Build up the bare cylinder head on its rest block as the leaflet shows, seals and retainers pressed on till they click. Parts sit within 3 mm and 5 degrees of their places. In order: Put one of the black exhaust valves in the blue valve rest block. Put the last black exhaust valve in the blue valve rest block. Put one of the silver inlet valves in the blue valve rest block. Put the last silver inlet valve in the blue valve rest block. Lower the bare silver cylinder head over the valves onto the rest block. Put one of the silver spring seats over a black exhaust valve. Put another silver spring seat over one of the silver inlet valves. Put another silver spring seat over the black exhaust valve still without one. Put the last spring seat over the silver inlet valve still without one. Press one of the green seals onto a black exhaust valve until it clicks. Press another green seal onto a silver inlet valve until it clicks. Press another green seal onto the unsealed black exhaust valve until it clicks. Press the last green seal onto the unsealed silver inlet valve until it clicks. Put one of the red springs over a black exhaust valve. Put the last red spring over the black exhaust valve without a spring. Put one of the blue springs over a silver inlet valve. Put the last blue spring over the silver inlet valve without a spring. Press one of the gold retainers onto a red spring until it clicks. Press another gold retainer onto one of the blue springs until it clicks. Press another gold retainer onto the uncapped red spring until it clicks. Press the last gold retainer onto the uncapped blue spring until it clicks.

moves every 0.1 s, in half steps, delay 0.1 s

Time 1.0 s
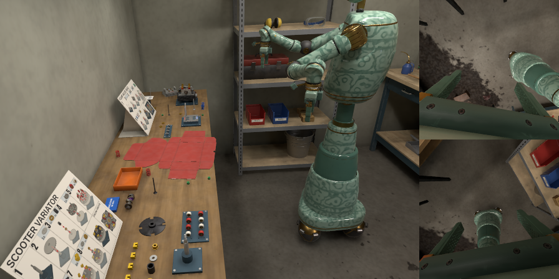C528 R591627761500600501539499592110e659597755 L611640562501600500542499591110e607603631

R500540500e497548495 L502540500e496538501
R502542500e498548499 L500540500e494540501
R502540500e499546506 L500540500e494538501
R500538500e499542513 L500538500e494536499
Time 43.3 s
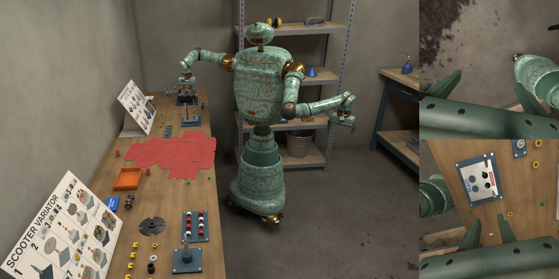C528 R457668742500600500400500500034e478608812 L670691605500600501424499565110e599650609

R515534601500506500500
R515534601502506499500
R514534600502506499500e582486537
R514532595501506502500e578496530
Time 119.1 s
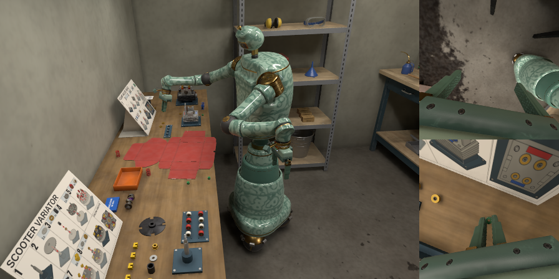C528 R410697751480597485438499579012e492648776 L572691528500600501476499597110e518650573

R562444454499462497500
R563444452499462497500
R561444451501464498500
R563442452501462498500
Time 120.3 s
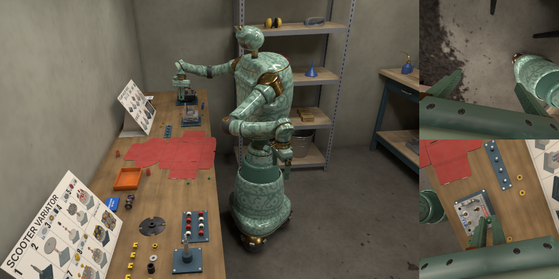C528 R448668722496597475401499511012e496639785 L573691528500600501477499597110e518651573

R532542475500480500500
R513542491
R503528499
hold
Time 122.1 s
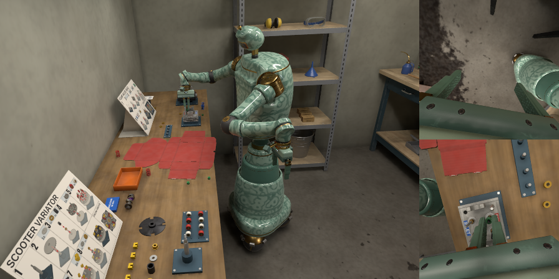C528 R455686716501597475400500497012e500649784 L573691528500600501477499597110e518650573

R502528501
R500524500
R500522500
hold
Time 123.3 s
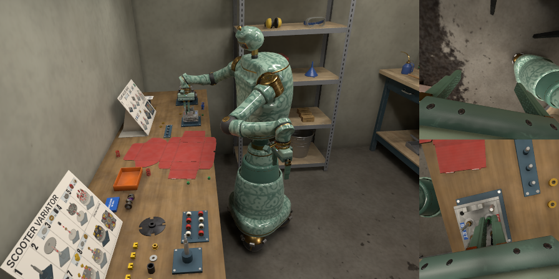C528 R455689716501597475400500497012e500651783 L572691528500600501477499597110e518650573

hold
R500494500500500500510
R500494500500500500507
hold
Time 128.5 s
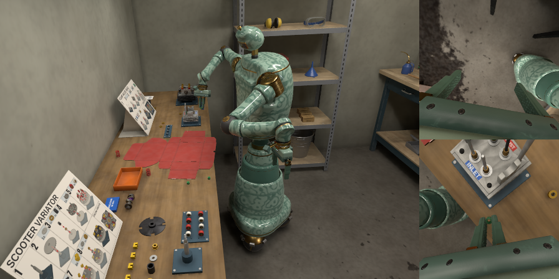C528 R478688742490597478408500539011e527607806 L573691528500600501476499597110e518650573

R473434441498472499500
R467458434498468499500
R466478431500466500500e421638451
R465488430500466500500
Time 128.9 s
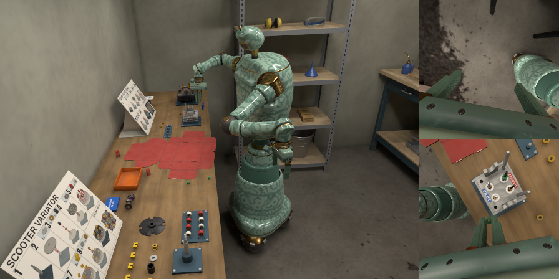C528 R473676732495597475402500522011e519623804 L573691528500600501477499597110e518650573

R468494432501466503500
R478506449499474502500
R487514467499484502500
R493512486500494500500
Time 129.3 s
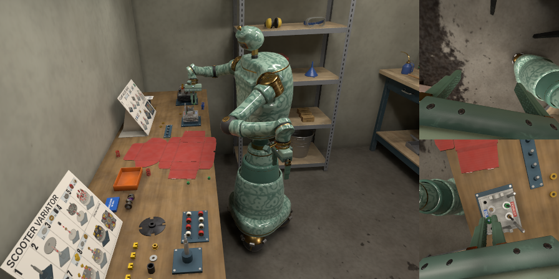C528 R467675719500597475400500499011e504640792 L572691528500600501477499597110e518650573

hold
hold
hold
R502508501
R501518498
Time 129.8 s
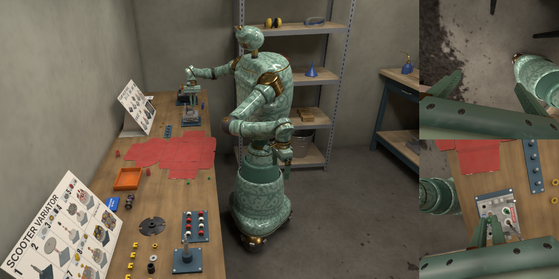C528 R466677717501597475400500497011e503643790 L573691528500600501477499597110e518650573

R501522498
R501520498
R500512500
hold
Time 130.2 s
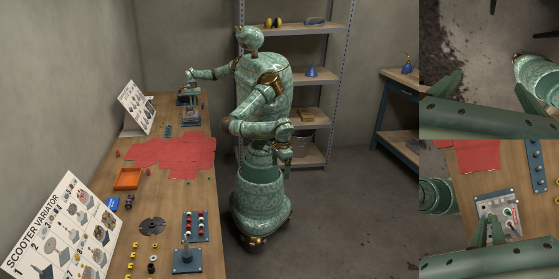C528 R466681717501597475400500497011e504644789 L572691528500600501477499597110e518650573

hold
hold
R502516501
R502532501
R500538500
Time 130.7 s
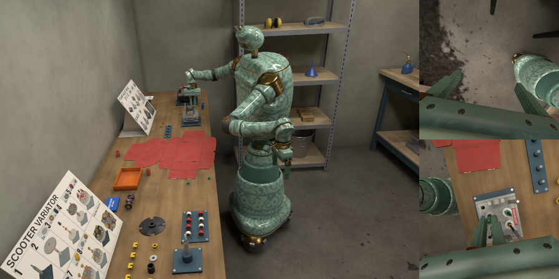C528 R466683717501597475400500497011e504645789 L573691528500600501476499597110e518650573

R500532500
R500528500
R501524503
R501522503
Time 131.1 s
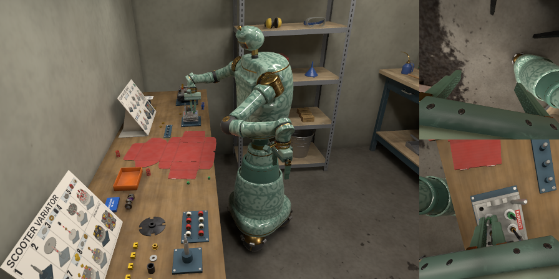C528 R466689717501597474400500497011e506648789 L573691528500600501476499597110e518650573

hold
hold
hold
R501516503
R501508503
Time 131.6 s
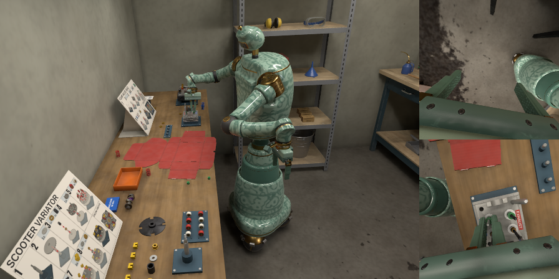C528 R466689717500597474400499497011e506648789 L573691528500600501477499597110e518651573

R501502503
R501496503
R501494503
hold
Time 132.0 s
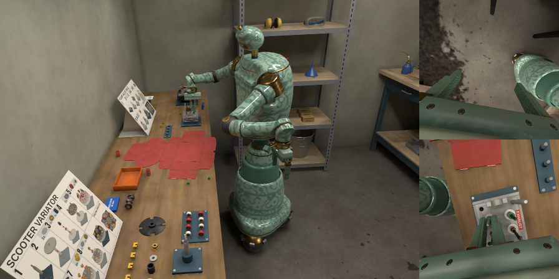C528 R466689717501597475400500497011e506648789 L572691528500600501477499597110e518650573

hold
R499494502500500500510
R499494502500500500508
hold
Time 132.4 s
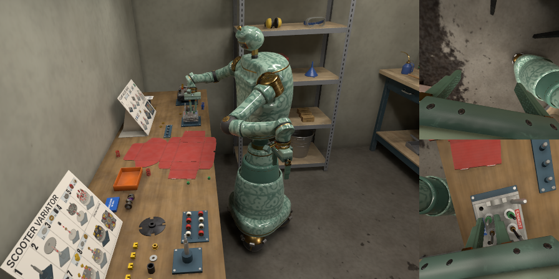C528 R466688717501597475400500497021e506648789 L573691528500600501476499597110e518650573

hold
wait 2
R502480501
R503456499e491486500
R501426498
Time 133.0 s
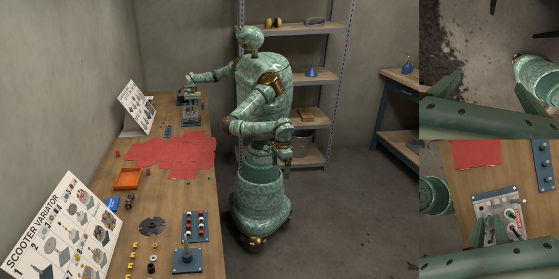C528 R466687717501597475400500497019e505647789 L572691528500600501477499597110e518650573

R501414489502504501500
R502444454504514500500
R502494417508524497513
R499526395511530496500
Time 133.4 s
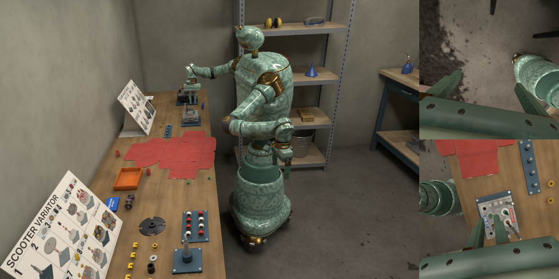C528 R466673713499597476400500501019e499641787 L573691529500600501477499597110e518650573

R499536395511530496500e435530403
R502540399509530495500e445528401
R503540402509532495500e455522399
R502542397509532495500e460518393
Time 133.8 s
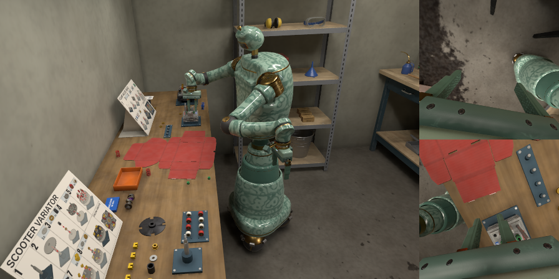C528 R465680692498599484403501522032e485646767 L572691528500600501477499597110e518651573

R502542397509530495500e470516391
R502544397511532496500e477514390
R501540401510532498500e486510389
R502542399508530497500e495510389
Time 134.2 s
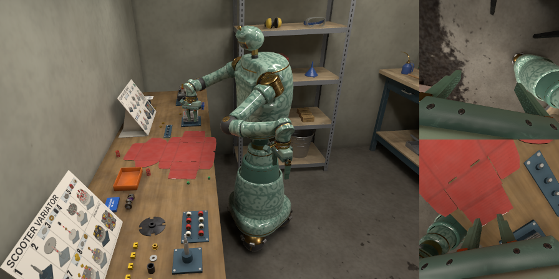C528 R465688670498600493410501544032e478649744 L572691528500600501477499597110e518650573

R502540403506528496500e504510393
R502536426505522498500e510512418
R503530453504516497500
R502520477
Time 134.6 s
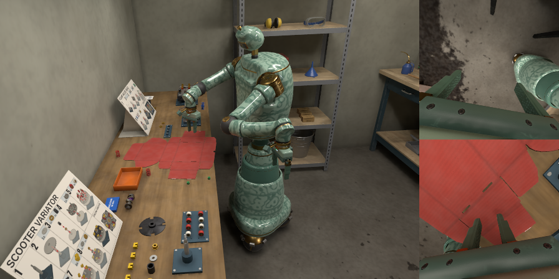C528 R466696651499600500420499561032e478651722 L572691528500600501477499597110e518651573

hold
hold
hold
hold
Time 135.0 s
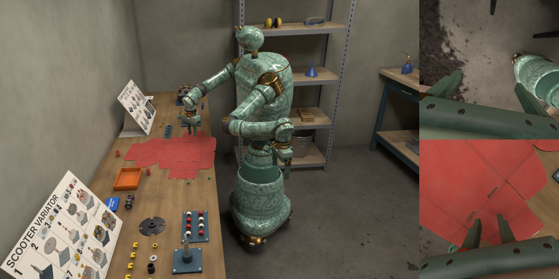C528 R466699648500600500423500563032e479652719 L572691528500600501477499597110e518650573

hold
B502504502
B506512504
B510521507
B514529510
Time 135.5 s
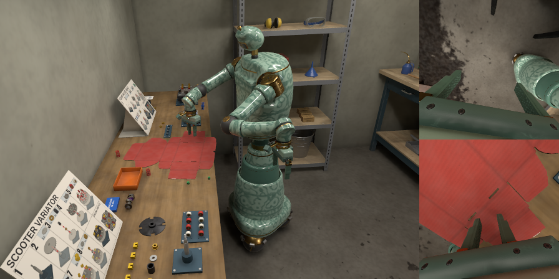C528 R465699646500600500422500563032e478652716 L573690527500600501476500597110e518650570

B517537513
B520544516
B523549518
B525553519
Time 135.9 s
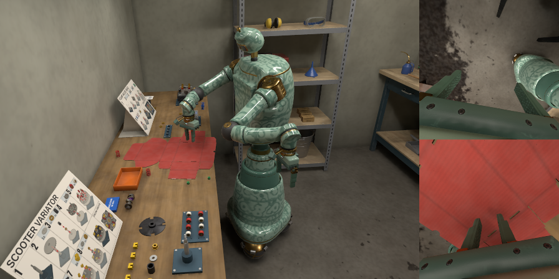C528 R463699622500600500420500559032e472652689 L576691508500600501472499596110e519651546

B527557520
B527559521
B528560521
B527559521
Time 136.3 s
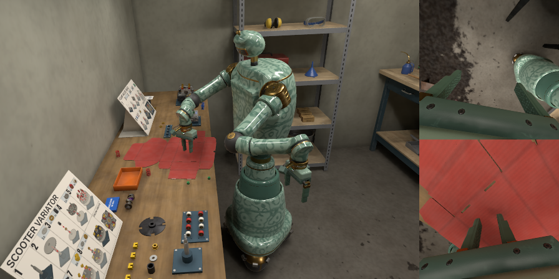C528 R462699594500600500417500555032e467652665 L580691485500600501467499594110e521650524

B526557520
B525553519
B523549517
B519542515
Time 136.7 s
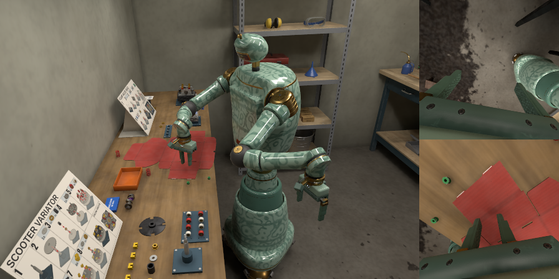C528 R462699561500600500414500550032e463652633 L586691459500600501461499592110e525650495

B516536512
B513527510
B509519507
B505510504
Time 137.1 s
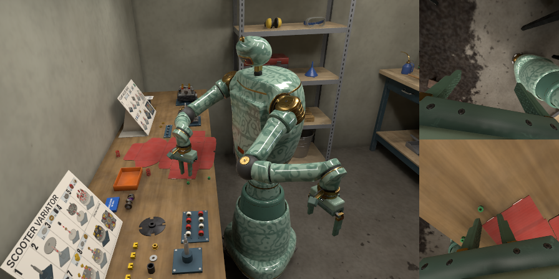C528 R463699538500600500412500547032e462652609 L592691442500600501458499591110e530650474

hold
hold
hold
hold
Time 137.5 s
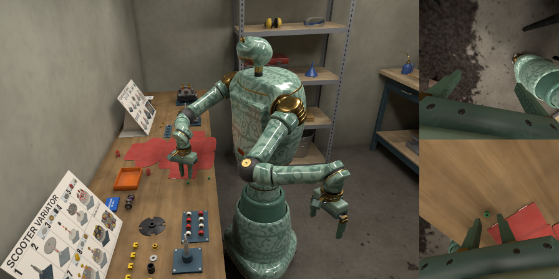C528 R463699537500600500411500546032e462652608 L592691441500600501457499590110e530650473

hold
R504512498500500500496
R508524499
R510530497
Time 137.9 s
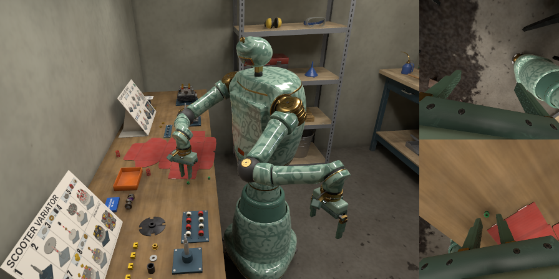C528 R463700536500600500411500546028e462652608 L592691441500600501457499590110e530650473

R507530498
R503526500
R502522501
R500512500
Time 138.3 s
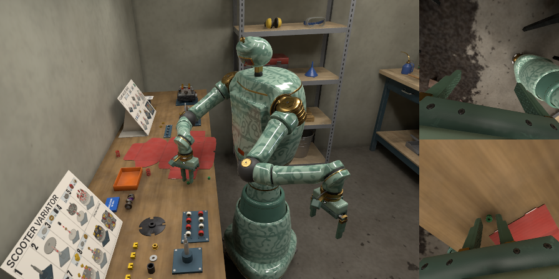C528 R465706536500600500411500546028e464656608 L592691441500600501457499590110e530651473

hold
hold
R502498501499500502472
hold
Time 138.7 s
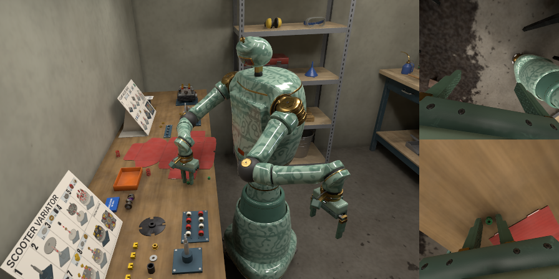C528 R465708536500600500411500546028e465657608 L592691441500600501457499590110e530650473

hold
R500500500
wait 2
R501480506
R500460517
R499446544501498498500
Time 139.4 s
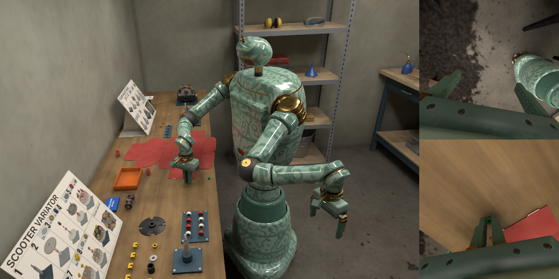C528 R465706536499600500411500546011e464656608 L592691441500600501457499590110e530651473

R496444575501494498500
R495448596501492498500
R495460606501492498500e473478595
R494470611503492500500e483484602
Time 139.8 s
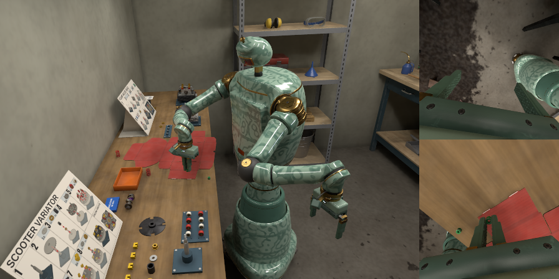C528 R464695549499600499410500543011e457650621 L592691441500600501457499590110e530650473

R497478610503492500500e492484604
R496482612503490500500e499482607
R494484614501490498500e508482612
R494484614501490498500e519482614
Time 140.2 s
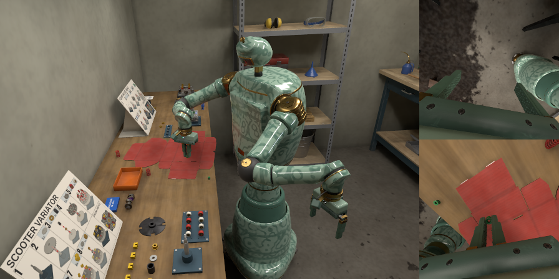C528 R463689575499600499407499537011e456646649 L592691441500600501457499590110e530651473

R494484614501492498500e529478615
R494484614503492500500e538474612
R494486614503492500500
R494486614502490501500
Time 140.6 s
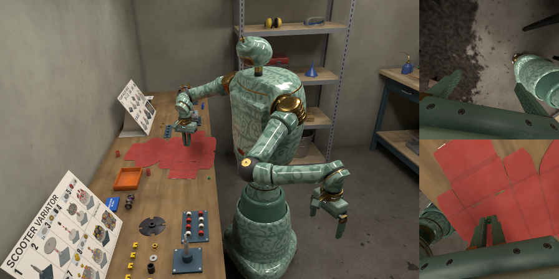C528 R462686596500600499405500532011e461642667 L592691441500600501457499590110e530650473

R494486611500490500500
R493486612500492500500
R493484612502492501500
R494484611502490501500
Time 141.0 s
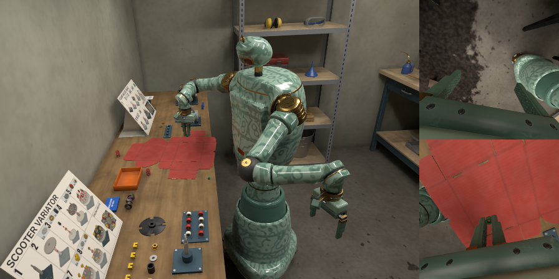C528 R460683619500600499403500526011e474631690 L592691441500600501457499590110e530650473

R494484611500490500500
R493484612500490500500
R493484612502492501500e591404532
R493484612502492501500
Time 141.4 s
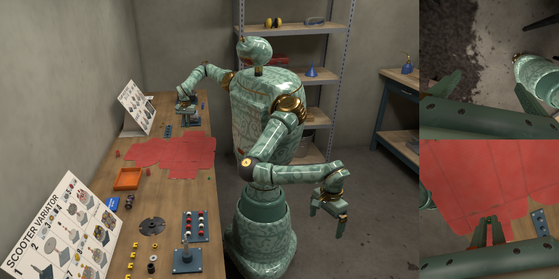C528 R459680646500600500402500518011e498604706 L592691441500600501457499590110e530651473

R493484612502490501500
R493482612502490501500
R494484611502490501500e565468504
R493484612502490501500e558484503
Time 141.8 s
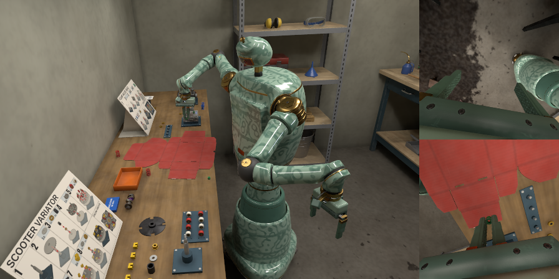C528 R458676669499600500401499512011e515593708 L592691441500600501457499590110e530650473

R494484611503492500500e548492503
R493484612503492500500e538496503
R494484611502490501500e529502502
R494484611502490501500e520506503
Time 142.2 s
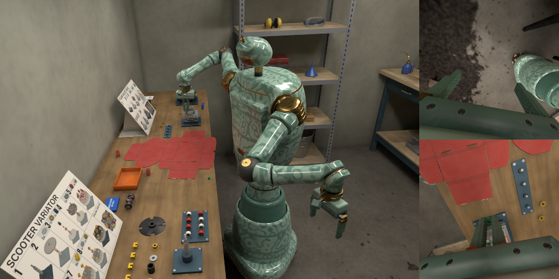C528 R457673689500600500400500507011e522592708 L592691441500600501457499590110e530650473

R493484612503490500500e512510504
R494486611503490500500e502514504
R494492604500492500500
R495502579502494501500
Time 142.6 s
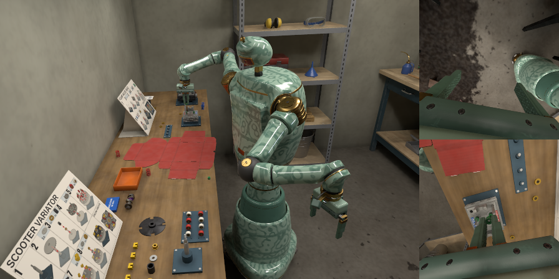C528 R456670716500600500400500499011e525595709 L592691441500600501457499590110e530651473

R495512549503496500500
R498512523
hold
hold
